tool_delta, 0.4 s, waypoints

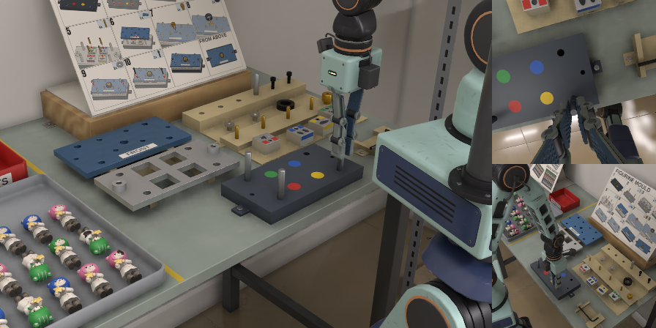R 187 560 1104, 0 100 0, 73 0 68, 10. Base. Camera 1436, 1 48 88, 100 -2 0

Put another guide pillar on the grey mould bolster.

R500500501500500500516 B500500500
